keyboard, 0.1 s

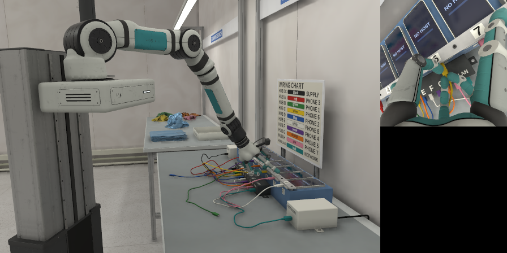R 304 424 1360, 56 83 7, -82 56 -11, 15, tips 0 -14 133, 110 -35 132, 9 14 133, -7 14 133, -109 -36 133. Base. Camera 1366, 0 16 99, 100 3 0

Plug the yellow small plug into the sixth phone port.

> d1 f1 x15
